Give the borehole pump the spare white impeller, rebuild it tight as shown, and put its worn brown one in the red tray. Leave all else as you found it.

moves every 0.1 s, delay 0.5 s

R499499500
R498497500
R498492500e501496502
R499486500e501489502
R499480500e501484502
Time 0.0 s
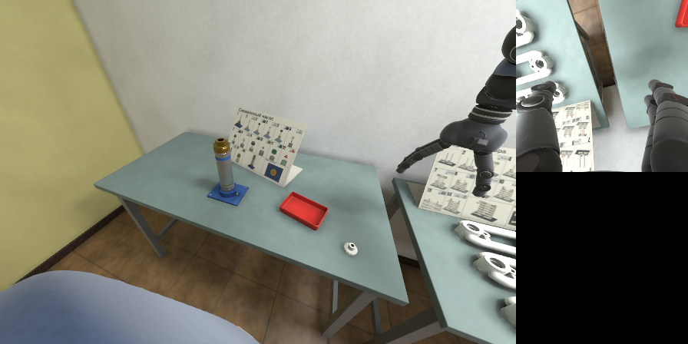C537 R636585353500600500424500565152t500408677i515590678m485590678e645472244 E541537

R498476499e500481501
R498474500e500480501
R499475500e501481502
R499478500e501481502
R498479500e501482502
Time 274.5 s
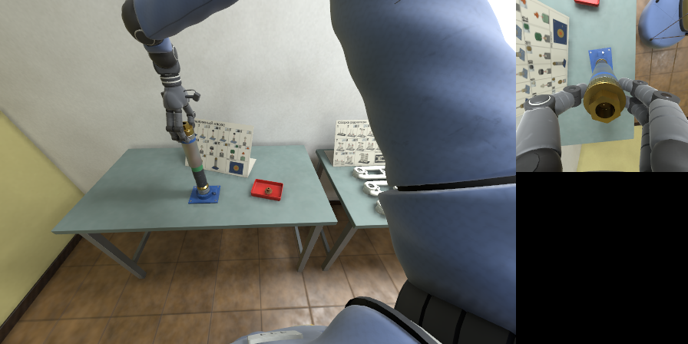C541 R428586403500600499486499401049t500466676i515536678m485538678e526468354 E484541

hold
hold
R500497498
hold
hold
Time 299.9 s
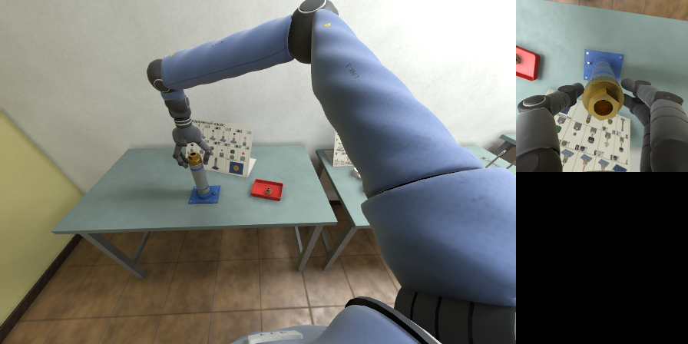C541 R428622403500600500402500481062t500457676i515542678m485542678e531505376 E484541

R498498499500453500500e491485491
R498498498500450500500
R498498498500450500500e490484489
R499499499500449501500
R499499499500449500500e488483487
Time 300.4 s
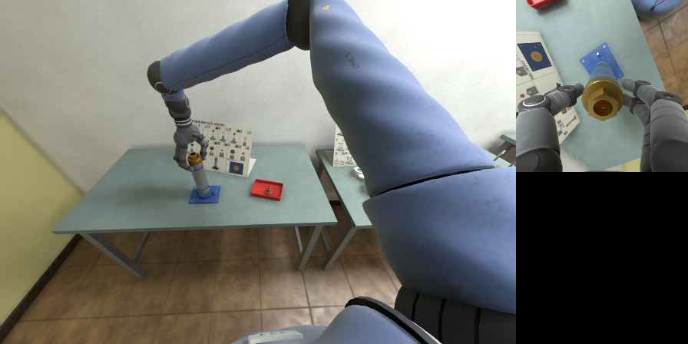C541 R428621403500600500452500412062t500457676i515542678m485542678e528498373 E484541

R499499499500449500500
R498498498500448500500
R499499498500447500500e486484485
R500498498500447500500
R500498497500446500500
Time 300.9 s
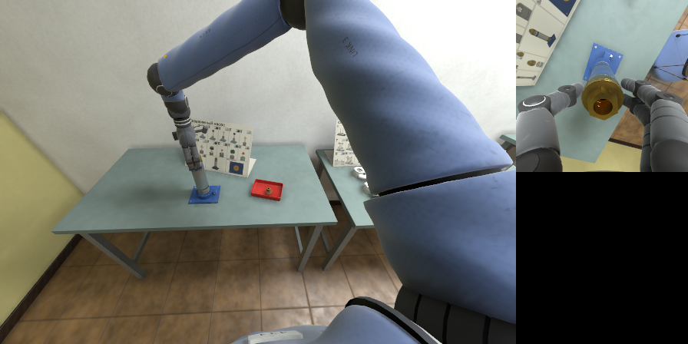C541 R428621403500600500543500410062t500457676i515542678m485542678e524488367 E484541

R500499497499447501500e484486484
R500499498499447501500
R500499499500449500500
R500499499500451500500
R499498498500453500500e492498495
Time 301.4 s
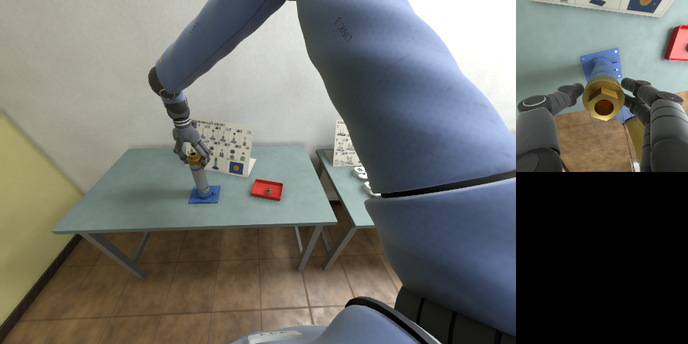C541 R427621403501600500600499497062t500457676i515542678m485542678e514476356 E484541

R500498498500453500500e500502502
R501499499500457500500e501504503
R501499499500473500500
R499499498500491500500
hold
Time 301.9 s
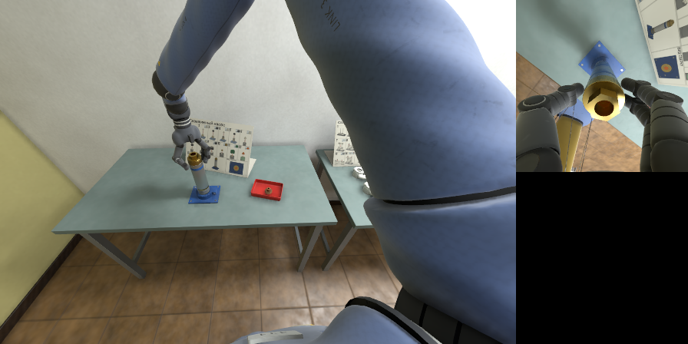C541 R428622402500600500565500576062t500457676i515542678m485542678e507469348 E484541

R499499499
hold
hold
hold
R500498499
